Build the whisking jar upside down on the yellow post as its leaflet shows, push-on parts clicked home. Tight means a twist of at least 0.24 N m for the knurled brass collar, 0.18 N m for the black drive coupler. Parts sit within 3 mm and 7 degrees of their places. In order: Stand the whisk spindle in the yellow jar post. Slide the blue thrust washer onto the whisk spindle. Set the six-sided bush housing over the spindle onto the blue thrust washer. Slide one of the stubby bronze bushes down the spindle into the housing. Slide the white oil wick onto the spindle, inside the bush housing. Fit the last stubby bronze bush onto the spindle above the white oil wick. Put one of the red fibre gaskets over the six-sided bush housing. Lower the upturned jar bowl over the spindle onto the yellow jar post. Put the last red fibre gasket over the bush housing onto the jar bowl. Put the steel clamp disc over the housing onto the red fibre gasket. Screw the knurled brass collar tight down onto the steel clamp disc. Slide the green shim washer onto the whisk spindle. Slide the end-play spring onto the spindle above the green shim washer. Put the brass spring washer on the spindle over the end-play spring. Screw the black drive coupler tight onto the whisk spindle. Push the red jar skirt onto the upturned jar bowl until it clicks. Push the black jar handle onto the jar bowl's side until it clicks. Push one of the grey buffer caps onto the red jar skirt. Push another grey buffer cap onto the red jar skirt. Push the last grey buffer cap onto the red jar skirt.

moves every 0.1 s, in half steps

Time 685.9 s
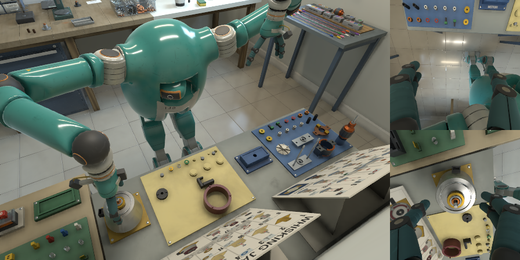C546 R447648323500600500473500596097t500442646i512557646m488556647e384585361 L569607450500600500411500455126t500575645i512426647m488426647e601578511

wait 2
Rt500504500i500495500m500496500
Rt500512500i500487500m500488500
Ri500487499
Rt500509499i500488494m500488495
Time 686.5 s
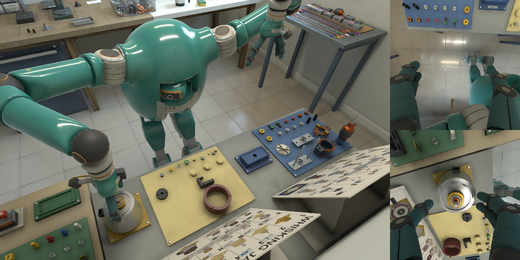C546 R447648323500600500473500596078t500451646i512547646m488547647e383585361 L569607450500600500411500455126t500575645i512426647m488426647e601578511

Rt500505498i500487487m500488488
Rt500504497i500488486m500488485
Rt500505494i500489490m500489489
Rt500508489i500497495m500497494
